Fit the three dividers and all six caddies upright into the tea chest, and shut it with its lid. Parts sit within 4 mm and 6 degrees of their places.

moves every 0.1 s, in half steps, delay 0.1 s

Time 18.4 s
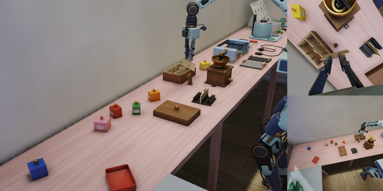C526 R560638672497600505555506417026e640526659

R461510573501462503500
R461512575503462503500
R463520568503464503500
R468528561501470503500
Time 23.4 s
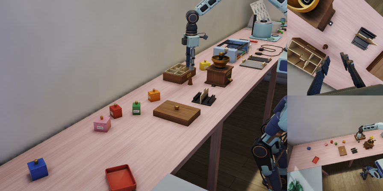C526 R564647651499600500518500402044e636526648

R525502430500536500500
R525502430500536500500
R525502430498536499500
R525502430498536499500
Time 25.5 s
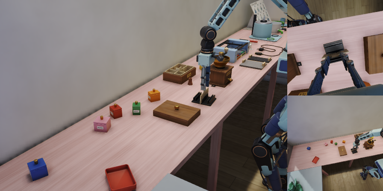C526 R578662612501600500450500413044e633525623

R500512500500500500460
R500504500500500500467
hold
hold
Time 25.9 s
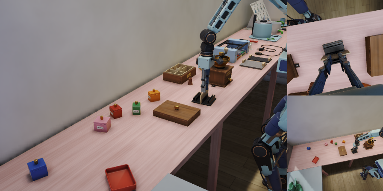C526 R578664612500600499450499413027e632526623

hold
hold
R500486500
R499466502500498500500
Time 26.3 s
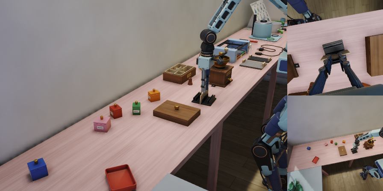C526 R578664612500600499450499413026e633525623

R497438514500492500500
R493422532501486498500
R485430554501476498500
R479450571503466499500
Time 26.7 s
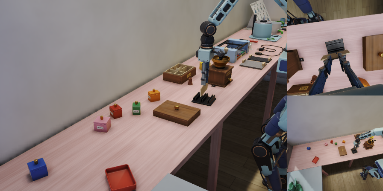C526 R576650617500600500457500410026e639518628

R478466581503462499500
R478474581503462499500
R478480581503462499500
R478484579502462501500
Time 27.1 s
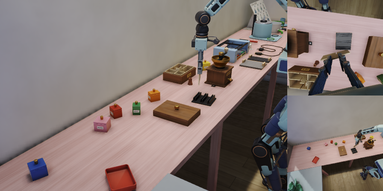C526 R572643634501600502484502401026e640518638

R480486580502464501500
R480486580504464501500
R480490582504462501500
R482496581503462499500
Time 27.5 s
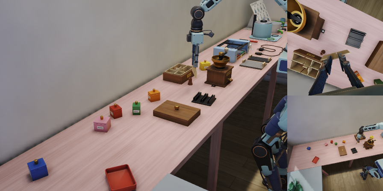C526 R567639651499600503512503401026e640521647

R484498581502464501500
R484498581504464501500
R483498579504462501500
R483500579502462501500
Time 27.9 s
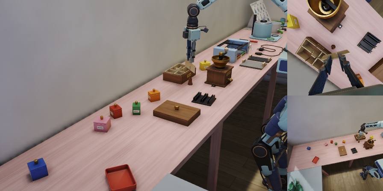C526 R563639669498600505539505408026e640525657

R484502581502464501500
R484502581501464503500
R485504579503462503500
R483508579503462503500
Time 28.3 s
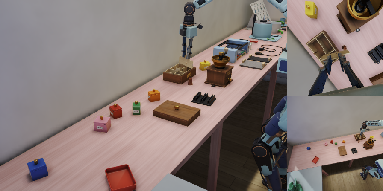C526 R560639687496600505563506423026e640532667

R483518577501464503500
R485528567501470503500
R492532542502482501500
R497528516502492501500
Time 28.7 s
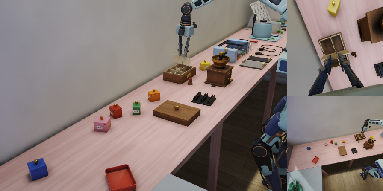C526 R556644703494600505580508441026e638542675

R498518499
R501510498
hold
hold
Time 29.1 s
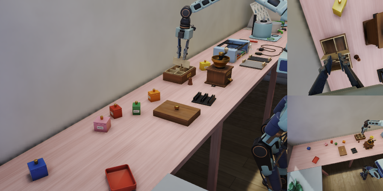C526 R556647703493600505581508442026e638543675

hold
R501506498
R501512498
R500520500
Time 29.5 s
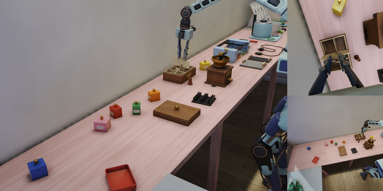C526 R556649703493600505581508442026e638543675

R500522500
R503520499
R505514498
R503514499499500497500
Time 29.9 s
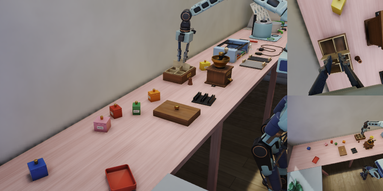C526 R557653703493600505581508442026e637545675

R497516501496500494500
R495526502493500489500
R495532502493500491500
R497534501496500494500
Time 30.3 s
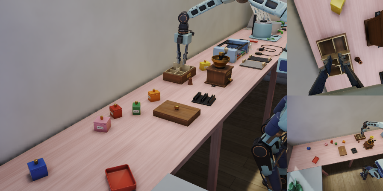C526 R556658703499600501581501442026e633554676

R497532501
R500526500
R500518500
R500508500
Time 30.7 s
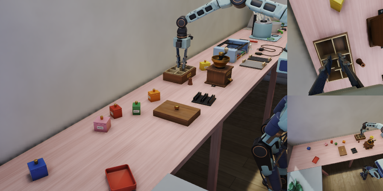C526 R556663703500600500581500442026e632558677

hold
hold
R500504500500500500511
hold
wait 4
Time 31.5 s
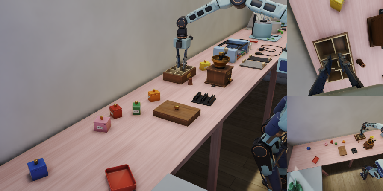C526 R556664703500600500581500442029e632558676

hold
hold
hold
hold
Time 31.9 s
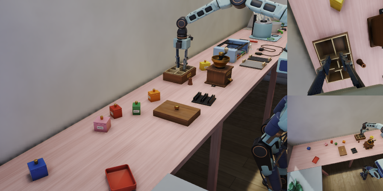C526 R556664703500600500581500442038e632558677

R500482500
R498464495
R487450470497502503500
R478450441494506504492
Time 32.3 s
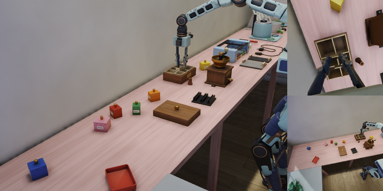C526 R555658701499600499581500441038e633554675

R469460419492508506500
R464474404492508506500
R461488401492510506500
R461492401491510507500
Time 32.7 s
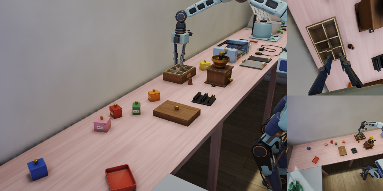C526 R547651682495600494577500436030e631548669

R462496397491508507500
R463496400491508507500
R461498399490510509500
R463498402490510509500
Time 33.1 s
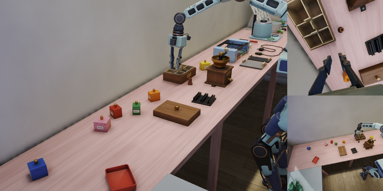C526 R539650659488599488572500431030e628546662

R463498400491508507500
R461500399491508507500
R461500399490510509500
R463498400492510510500
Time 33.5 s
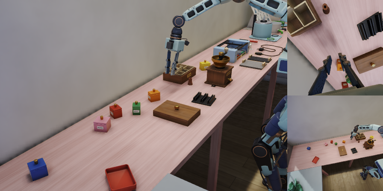C526 R531650637481597482567500426030e624547653

R463498400492508510500e485506463
R463498400492508510500e485510465
R461498399492510510500
R462498397492510510500
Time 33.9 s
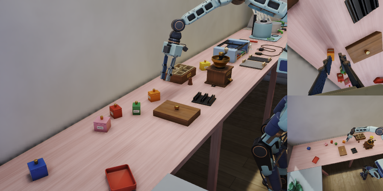C526 R523650615473594479562500422030e621548644

R463502402492508510500
R464504409492508510500
R475504434495506507500
R484502456498504506500
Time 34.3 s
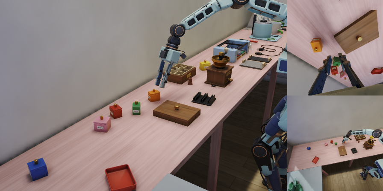C526 R516650596467591476557500418030e617552633

R490500480
hold
hold
hold
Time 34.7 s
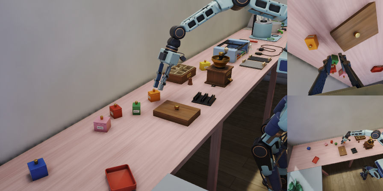C526 R514650594465591476557500418030e617553632

hold
B500501500
B500504500
B500507500
B500509500
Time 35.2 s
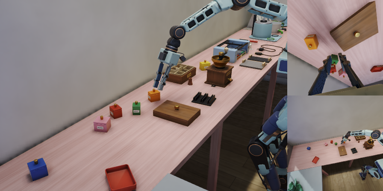C526 R514650592465591476557500418030e616553630

B500512500
B500514500
B500517500
B500519500
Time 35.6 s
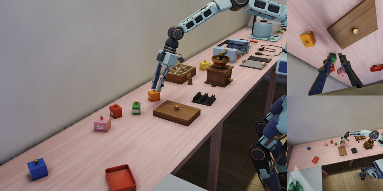C526 R510650587465591476557500418030e613553625

B499521500
B499524500
B500526500
B500528500
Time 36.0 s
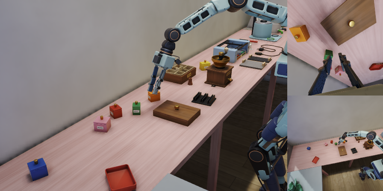C526 R505650578465591476557500418030e608553617

B500529501
B499531501
B499532500
B500534500
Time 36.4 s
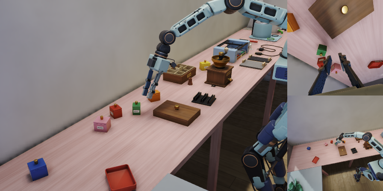C526 R498650567465591476557500418030e601553605

R500500500 B500536500
B500537500
B499538500
B499539500
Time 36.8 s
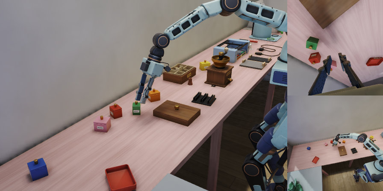C526 R490650553465591476557500418030e592553591

B500539500
B500539500
B500540500
B499540501
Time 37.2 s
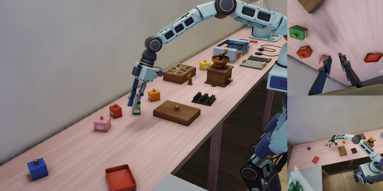C526 R480650538465591476557500418030e583553577

B499539501
B499540500
B500540500
B500539500
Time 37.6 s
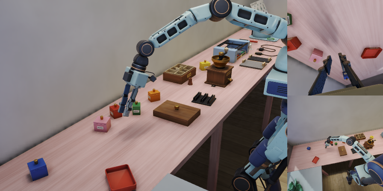C526 R472650523465591476557500418030e574553562

B500538500
B499537500
B499535500
B500534500
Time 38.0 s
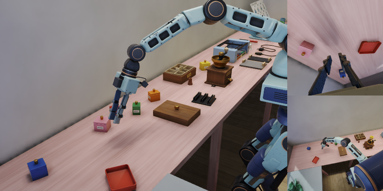C526 R463650509465591476557500418030e566553548

B500533500
B500531500
B499529501
B499528501
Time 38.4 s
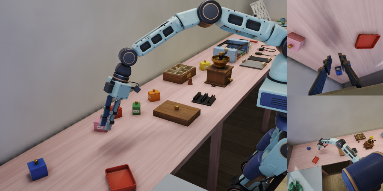C526 R456650498465591476557500418030e558553536

B500526500
B500524500
B500522500
B500520500
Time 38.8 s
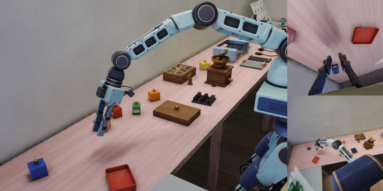C526 R450650488465591476557500418030e553553527

B500517500
B500514500
B500512500
B500509500
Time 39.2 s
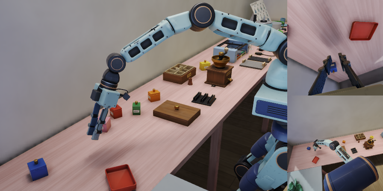C526 R447650483465591476557500418030e549553521

B499506500
B499504500
B501502500
B505504500
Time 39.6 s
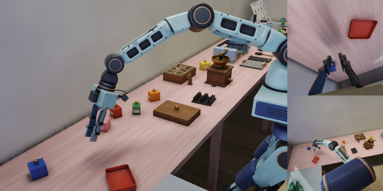C526 R446650481465591476557500418030e548553520

B511510500
B518518500
B525524500
B531529501
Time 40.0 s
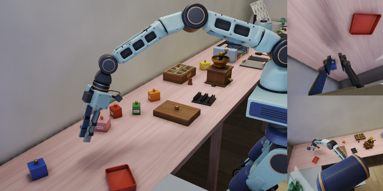C526 R436650479465591476557500418030e539553518

B533532501
B534534500
B535533500
B532530500
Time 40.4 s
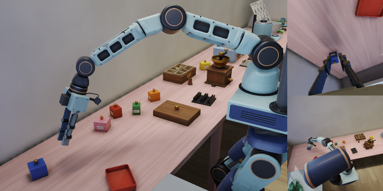C526 R416651475465591476557500418030e518553514

B529527501
B524524501
B518517500
B510510500
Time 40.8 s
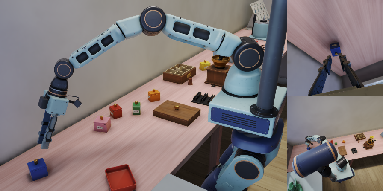C526 R401651471466591476557500418030e504553510

hold
hold
hold
hold
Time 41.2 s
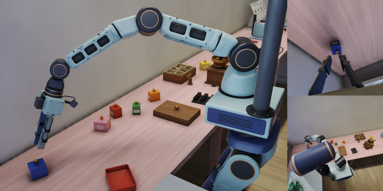C526 R400650471465591476557500418030e503553510

hold
hold
R496502488499502502500
R490506475
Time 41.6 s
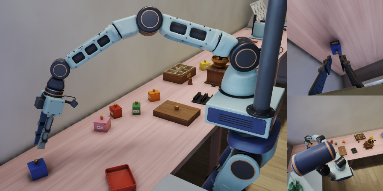C526 R400650470465590476557500418030e502553510

R486516467497504503500
R485524471496506505500
R489524483
R496522492499502502500
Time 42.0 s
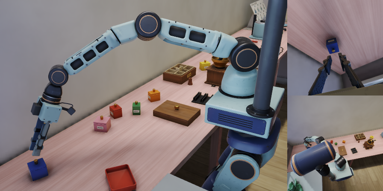C526 R397655465462589475554500416030e501557506

R498514499
R500508500
hold
hold
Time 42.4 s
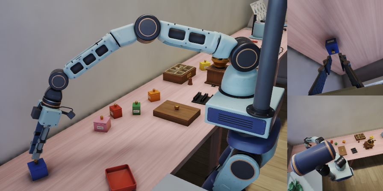C526 R397657464462589475554500416030e500558505

hold
R498514506
R495526509
R495534507
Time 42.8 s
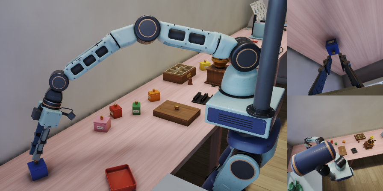C526 R396660465462589476554500416030e500561506

R497530501499500502470
R500522500
R500512500500500500500
R500504500
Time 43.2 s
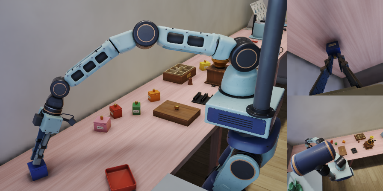C526 R396665466461589475554500416013e499564506

hold
hold
hold
hold
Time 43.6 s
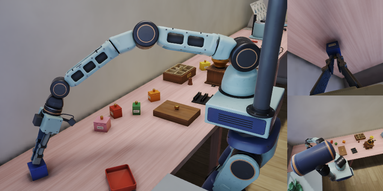C526 R396665466461589475554500416012e499564506

R503488503
R509472512500502500500
R522458540500506500500
R541456565501510498500
